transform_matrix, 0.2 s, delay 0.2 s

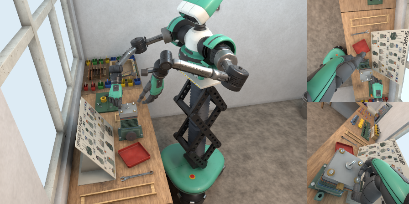R 545 25 190, 0 -1 -100, 40 92 -1, 11, tips 17 29 107, 18 66 108, 6 43 72, -10 40 63, -21 39 57. L 501 302 450, 32 -85 -41, 8 -41 91, 10, tips 69 -88 87, 29 -109 120, 5 -116 127, -18 -110 121, -41 -93 104. Base. Camera 838 1257 1057, -31 -77 -56, -91 40 -4
right matrix: -0.919 0.395 -0.002 0.545 0.395 0.919 -0.009 0.025 -0.002 -0.009 -1.000 0.190; gripper: 0.011; thumb: 0.017 0.029 0.107; index: 0.018 0.066 0.108; middle: 0.006 0.043 0.072; ring: -0.010 0.040 0.063; little: -0.021 0.039 0.057
left matrix: 0.943 0.080 0.324 0.501 0.327 -0.412 -0.851 0.302 0.065 0.908 -0.414 0.450; gripper: 0.010; thumb: 0.069 -0.088 0.087; index: 0.029 -0.109 0.120; middle: 0.005 -0.116 0.127; ring: -0.018 -0.110 0.121; little: -0.041 -0.093 0.104
base: 0.000 0.000 0.000

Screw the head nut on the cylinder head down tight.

right matrix: -0.988 -0.154 -0.006 0.543 -0.154 0.988 0.006 0.028 0.005 0.007 -1.000 0.190; gripper: 0.010; index: 0.017 0.066 0.108; middle: 0.006 0.043 0.074; ring: -0.010 0.040 0.065; little: -0.021 0.039 0.060
left matrix: 0.943 0.080 0.323 0.501 0.327 -0.412 -0.851 0.302 0.065 0.908 -0.415 0.450; thumb: 0.068 -0.087 0.087; index: 0.029 -0.110 0.120; middle: 0.005 -0.117 0.127; little: -0.041 -0.093 0.105
